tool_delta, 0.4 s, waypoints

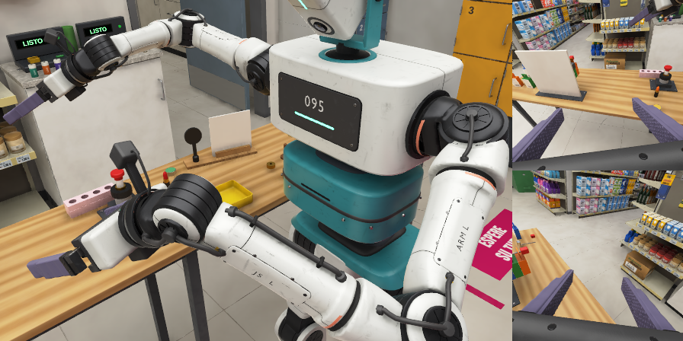R -562 365 936, -86 50 7, 8 0 100, 90. L -279 401 493, -75 50 43, 50 0 87, 128. Base. Camera 1531, -2 51 86, 100 4 0

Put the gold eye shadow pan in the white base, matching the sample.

R500503500500500500500 L501501501499500500500 B500500517
